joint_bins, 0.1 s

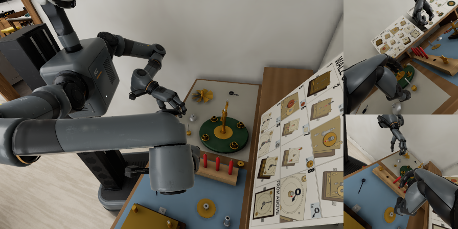R joints 10 114 -15 101 149 -71 -78, 441 -422 169, -2 -1 -100, 24 97 -1, 16, tips 17 24 107, 26 69 109, 6 44 75, -13 40 67. L joints 52 40 -84 136 -8 -74 82, 406 -104 111, 36 -25 -90, -75 49 -44, 64, tips 17 -6 123, 27 -84 124, 6 -89 124, -13 -40 67. Torso joints 563. Base. Camera 476 -690 629, -11 74 -66, 99 2 -14

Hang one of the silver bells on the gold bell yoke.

129 132 125 130 132 131 126 42 128 128 128 128 128 128 128 128 128 128 128 128 131 134 133 130 144 129 123 110 128 125 128 128 131 128 128 131 128 128 128 128 128 128 128 128
